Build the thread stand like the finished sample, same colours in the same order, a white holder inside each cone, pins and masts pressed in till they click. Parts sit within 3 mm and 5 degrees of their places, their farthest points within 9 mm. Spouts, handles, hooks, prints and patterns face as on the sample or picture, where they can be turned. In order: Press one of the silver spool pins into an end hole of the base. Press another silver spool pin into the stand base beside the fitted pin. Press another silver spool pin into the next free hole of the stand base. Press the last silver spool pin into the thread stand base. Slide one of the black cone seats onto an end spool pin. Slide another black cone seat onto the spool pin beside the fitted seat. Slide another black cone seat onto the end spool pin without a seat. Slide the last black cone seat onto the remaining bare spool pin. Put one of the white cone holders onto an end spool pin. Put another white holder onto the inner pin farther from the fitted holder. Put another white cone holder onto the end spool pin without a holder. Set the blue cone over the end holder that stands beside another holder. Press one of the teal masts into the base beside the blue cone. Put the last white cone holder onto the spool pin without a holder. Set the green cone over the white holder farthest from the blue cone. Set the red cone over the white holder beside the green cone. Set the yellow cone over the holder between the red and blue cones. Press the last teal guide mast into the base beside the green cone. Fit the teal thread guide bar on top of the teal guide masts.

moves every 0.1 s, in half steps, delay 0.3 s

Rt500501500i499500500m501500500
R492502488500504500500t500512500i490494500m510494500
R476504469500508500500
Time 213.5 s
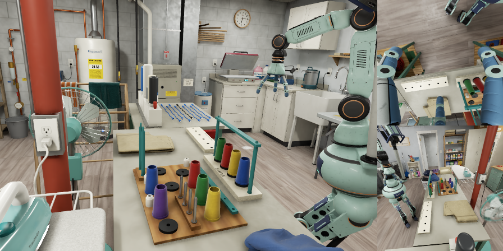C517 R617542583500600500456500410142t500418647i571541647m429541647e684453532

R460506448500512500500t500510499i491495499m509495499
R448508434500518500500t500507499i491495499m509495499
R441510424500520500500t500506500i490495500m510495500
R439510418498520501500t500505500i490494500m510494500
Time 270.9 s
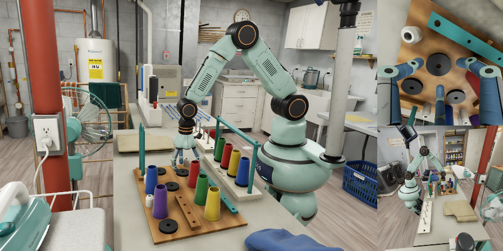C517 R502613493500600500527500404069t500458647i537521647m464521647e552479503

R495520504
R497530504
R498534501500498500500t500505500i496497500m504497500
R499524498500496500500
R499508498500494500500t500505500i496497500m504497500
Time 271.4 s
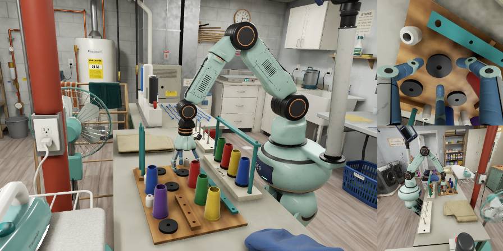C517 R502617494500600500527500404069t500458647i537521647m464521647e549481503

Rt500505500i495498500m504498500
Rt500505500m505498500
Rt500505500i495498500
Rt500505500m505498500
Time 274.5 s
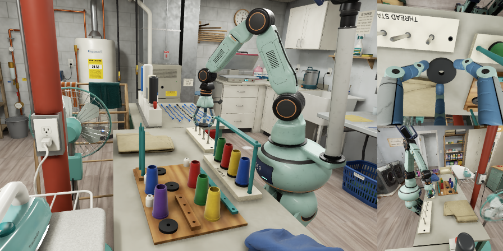C517 R531587576499600499479499402053t500468647i531518647m469518647e577462534

R505520506
hold
R500500500
hold
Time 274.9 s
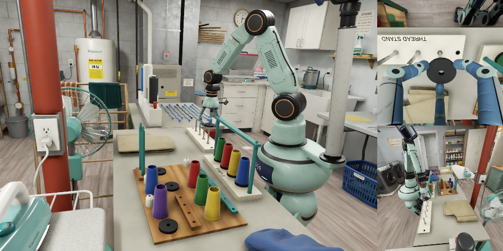C517 R536591581500600499476499403053t500468647i531518647m469518647e576464538

hold
hold
R497508499
R497516499
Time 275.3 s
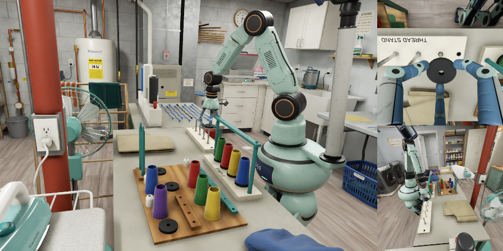C517 R536591581500600500476500403053t500468647i531518647m469518647e575464538

R498516501
R501514502
R500512500
R500510500
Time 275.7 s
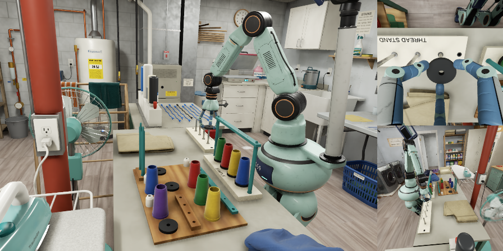C517 R536594581500600500476500403053t500468647i531518647m469518647e574465539

R500508500
hold
Ri496496499m505498499
hold
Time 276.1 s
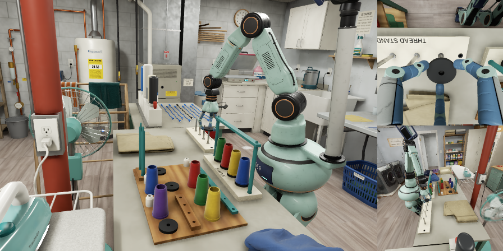C517 R536596581500600500476500403053t500468647i531518647m469518647e573466540

R500504500
R500524500
R500548500
R500566500i495498499
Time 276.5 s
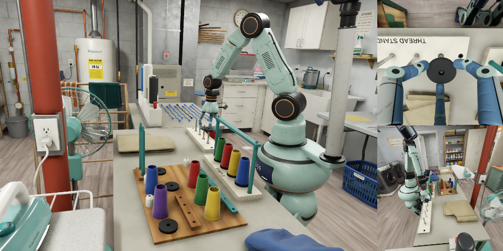C517 R536597581500600500476500403053t500468647i532517647m469518647e572466541

R500570500
R500558500
R500540500t500503499i496498499m504498499
R500520500501504502500t500501500i499499500m501499500
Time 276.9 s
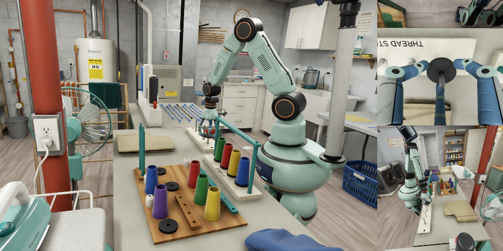C517 R536612581501600500476500403053t500468647i531518647m469518647e565472547

R500506500501506502500t500499500i501500500m499501500
R500500500500504500500t500497500i503501500m497502500
Rt500496500i503502500m497502500
R500500500
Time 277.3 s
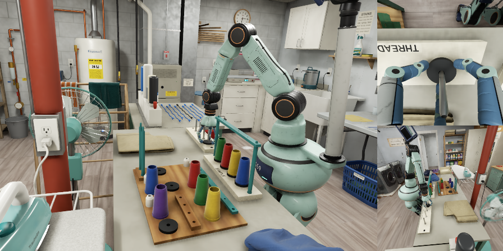C517 R536616581500600500473500404055t500467647i532518647m468518647e562476549

Rt500496500i499500500m500499500
R500496500t500495500i501501500m499501500
R500476500
R499452498
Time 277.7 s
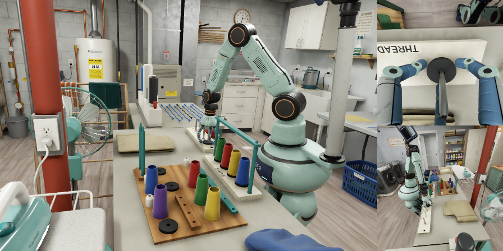C517 R536615581500600500473500404062t500462647i534520647m466520647e562476549

R496428491500502500500
R490412483500506500500t500498500i502501500m498501500
R478414468500510500500
R467426454500512500500
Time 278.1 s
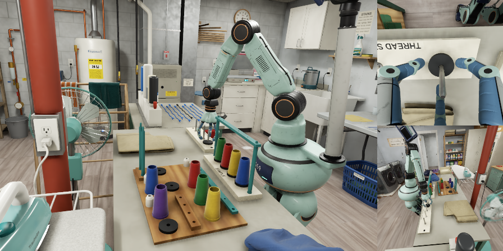C517 R535603580500600500472500404065t500459647i535520647m465521647e567470544

R456442437499516498500
R449460427499520498500
R442476421500524500500
R442490419498524501500
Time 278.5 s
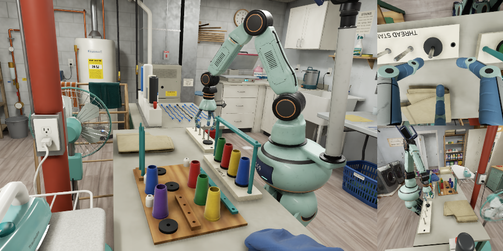C517 R528589570500600500463500407069t500458647i537521647m464521647e575463533

R440500416498524501500
R439508414498524501500
R440514416498524501500
R443518418498524501500
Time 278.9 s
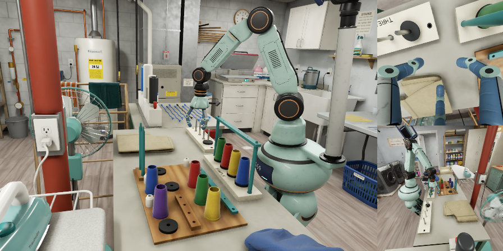C517 R516586552500600501447501415069t500458647i537521647m464521647e573463526

R442522417498524501500
R442524419498522501500
R442526421498522501500
R444526420498524501500
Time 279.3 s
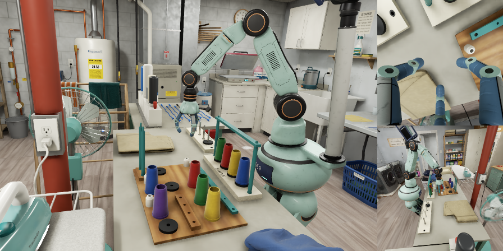C517 R503590533500600500432501426069t500458647i537521647m464521647e565467520

R443530418501524502500
R442532421501522502500
R442536421498522501500
R446542424498522501500
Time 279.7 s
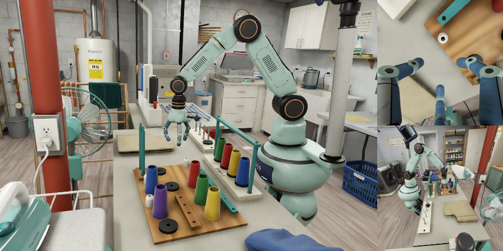C517 R491595515501600501420501439069t500458647i537521647m464521647e555474514

R456548435499518503500
R464552448499514503500
R478548473498508501500
R490544489498504501500
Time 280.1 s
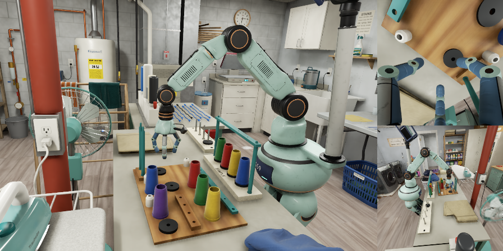C517 R478606497501600501411501454069t500458647i537521647m464521647e545485506

R499526498
hold
R500500500
hold
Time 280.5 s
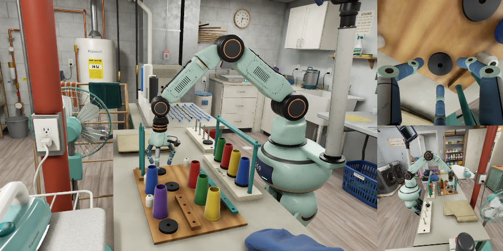C517 R476614494500600500410500457069t500458647i537521647m464521647e540492504

R500502500
R500514500
R500528500
R500530500
R500524500t500506500i496498500m504497500
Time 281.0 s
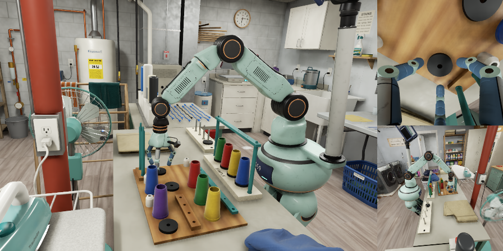C517 R476614494500600500410500457069t500458647i537521647m464521647e539493504

R500514500500496500500
R500504500500494500500t500506500i496497500m504497500
Rt500506500i496497500m505498500
Rt500506500i496497500m505498500
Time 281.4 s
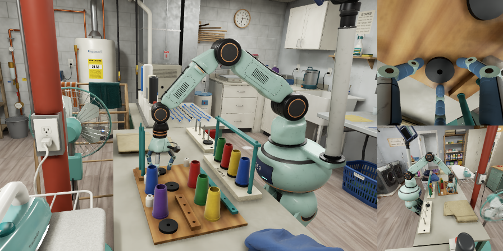C517 R476620494500600500410500456065t500461647i536520647m464520647e538495504

Rt500506500i495497500m505498500
Rt500506500m505498500
Rt500502500i499499500m501499500
Rt500505498i494497498m505497498
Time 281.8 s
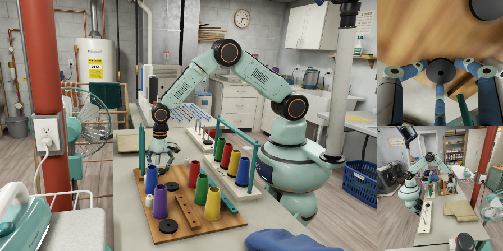C517 R476620494500600500411500454055t500468647i532518647m468518647e538495504

hold
Rt500506498i494496498m506496498
R501500502m506496499
R503484505500498500500
R506466513500496500500
R517458532500492500500
R529460552500486500500
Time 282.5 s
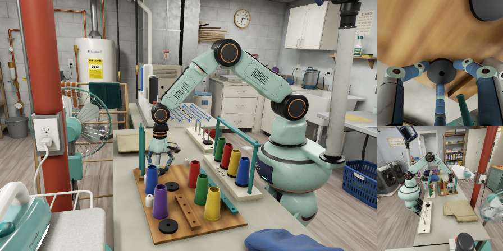C517 R476618494500600500411500454052t500470647i531518646m469518646e538494504

R538462570500480500500
R543464581500478500500
R545466585500476500500
R546468587502474499500
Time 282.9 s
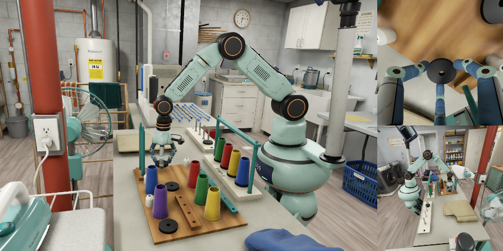C517 R481611503500600500415500447052t500470647i531518646m469518646e544485510

R548472586501476497500
R548474586501476497500
R548474590502474499500
R548474590500474500500
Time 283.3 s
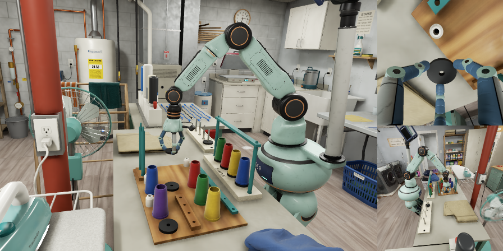C517 R491603522499600500427499432052t500470647i531518646m469518646e552477518

R547476589500476500500
R546478587502476499500
R546478587502476499500
R548478586501476497500
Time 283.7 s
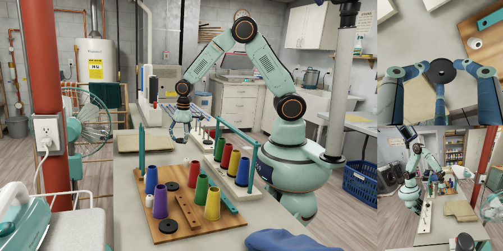C517 R501597542499600499441499419052t500470647i531518646m469518646e560471526

R547478589502474499500
R547480589502474499500
R548480590502474499500
R547482589502474499500
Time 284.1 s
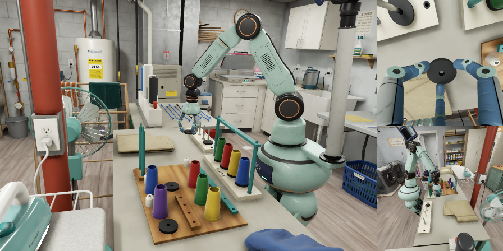C517 R513592564499600499460499409052t500470647i531518646m469518646e566468533

R547486589502476499500
R546490587500476500500
R540498579500478500500
R533506564502482499500
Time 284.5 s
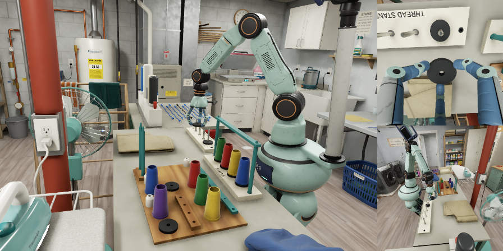C517 R522588582500600500476500403052t500470647i531518646m469518646e571467540

R521516539502488499500
R509524520502494499500
R503518507t500505499i494497499m506497499
hold
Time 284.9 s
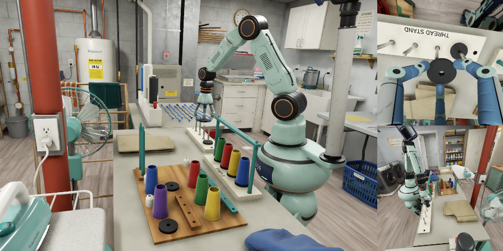C517 R530588598499600500491499400052t500470647i531518646m469518646e572468547

hold
hold
R500508500
R500516500
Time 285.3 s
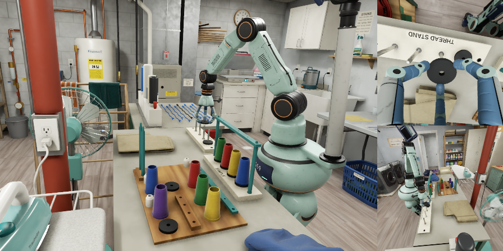C517 R531591599500600500492500400052t500470647i531518646m469518647e571469549

R500516500
R500514500
R500514500
R500512500
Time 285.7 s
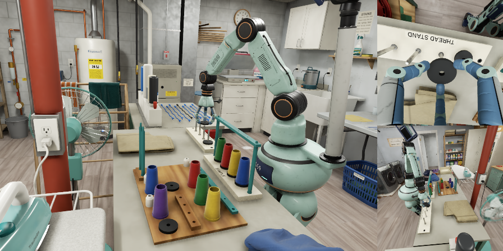C517 R531594599500600500492500400052t500470647i531518646m469519647e570470550

hold
R502502499
hold
R500500500
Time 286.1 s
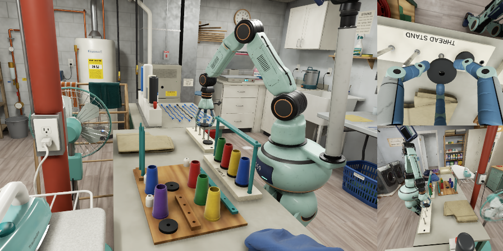C517 R531596599500600500492500400052t500470647i531518646m469519647e569471550

R498504501
R500526500
R500550500
R500566500
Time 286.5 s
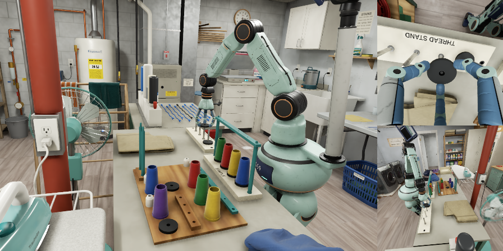C517 R531596599500600500492500400052t500470647i531518646m469519647e569472551

R500570500
R500556500
R500540500t500503499i496498499m505497499
R500520500500502500500t500501500i498499500m502499500
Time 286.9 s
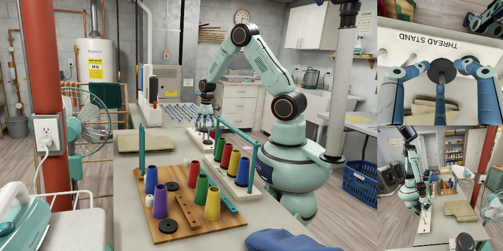C517 R531608599500600500492500400052t500470647i531518647m469519647e563478556

R500506500500504500500t500499500i501501500m499501500
R500500500500504500500t500497500i503502500m497502500
Rt500495500i504502500m496502500
Rt500495500
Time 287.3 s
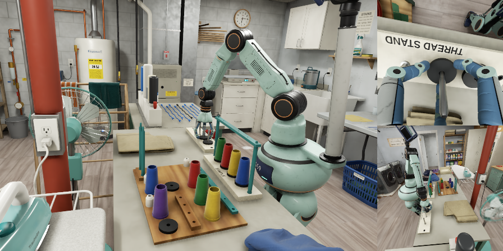C517 R531616599500600500491500400053t500469647i531519647m469519647e560481558

Rt500495500i500499500m500499500
R500496500t500494500i501500500m499500500
R500474500
R501448497
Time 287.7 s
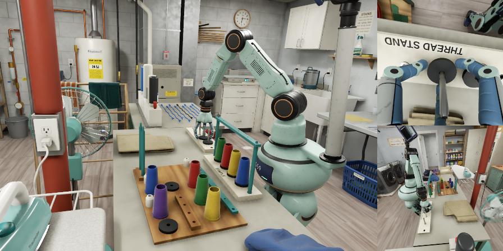C517 R531615599500600500490500401062t500464647i535521647m465521647e560481558

R498422486500502500500
R492406473500504500500t500498500i502501500m498501500
R484410452500506500500
R480424430499510498500
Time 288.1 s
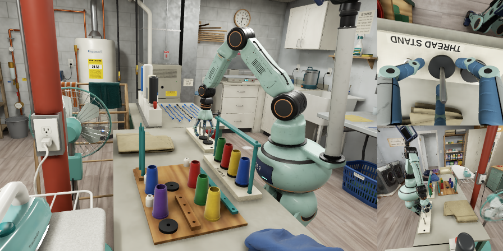C517 R531608599500600500490500401066t500459647i535520647m465520647e565475553

R474440413499514498500
R470456404500514500500
R470474399498514501500
R469486397497514499500
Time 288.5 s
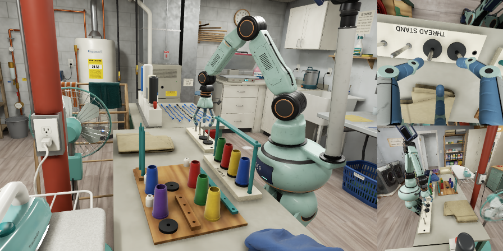C517 R527589586500600501483501401069t500457647i537521647m463521647e572465539

R469496397497514499500
R468502396498516501500
R467506394498516501500
R468510396498514501500
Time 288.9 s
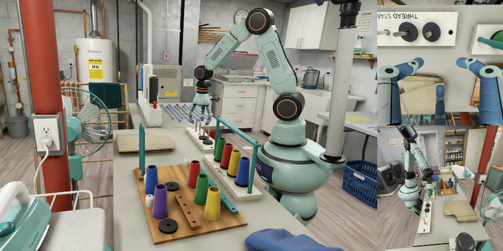C517 R520583564500600501473501404069t500457647i537521647m463521647e575462528

R468514396498514501500
R465516395498516501500
R465518395498516501500
R465518395498516501500
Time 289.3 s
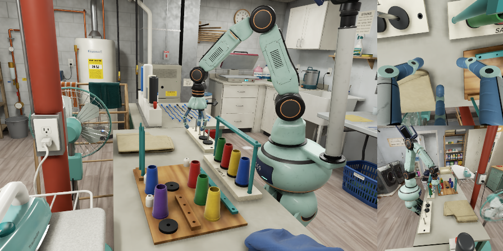C517 R513585537500600501460501408069t500457647i537521647m463521647e574462521

R467518394498516501500
R468518396498514501500
R469522397497514499500
R467524398498514501500
